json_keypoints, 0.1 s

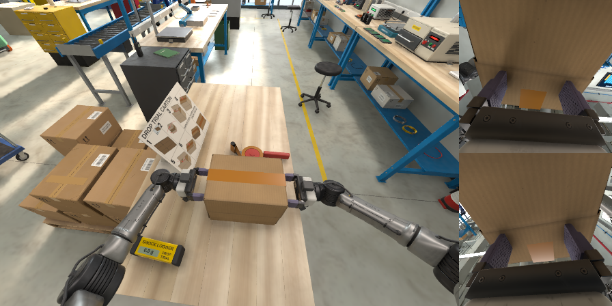R 488 -277 131, 29 96 0, -96 29 0, 94. L 569 2 131, -29 -96 0, 96 -29 1, 94. Base. Head -12 50. Camera 235 -16 704, 63 -13 -77, -21 -98 0
{"right": {"points": [453.0, -392.2, 131.6, 542.7, -294.2, 131.4, 433.7, -260.8, 131.4]}, "left": {"points": [604.0, 117.0, 131.4, 623.5, -14.4, 131.9, 514.5, 18.8, 130.9]}, "base": [0.0, 0.0, 0.000], "head": [-0.210, 0.873]}

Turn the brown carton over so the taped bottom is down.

{"right": {"points": [451.5, -389.8, 159.4, 540.7, -291.7, 165.8, 432.6, -258.5, 152.9]}, "left": {"points": [602.9, 112.1, 159.5, 621.9, -19.1, 166.3, 514.0, 13.8, 152.5]}, "base": [-0.1, -0.2, 0.000], "head": [-0.212, 0.872]}
